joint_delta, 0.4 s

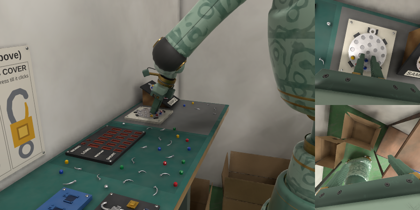R joints 32 -10 16 91 96 155 97, 479 -268 153, 0 0 -100, 0 -100 0, 110. L joints 15 44 -31 90 48 -90 107, 428 423 30, 22 30 -93, 81 -59 0, 18. Torso joints 420. Base. Camera -585 639 392, 93 -21 -31, -22 -97 -1

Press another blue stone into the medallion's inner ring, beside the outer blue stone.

R500500500500499501499500 L499503503510506488507505 B500500500
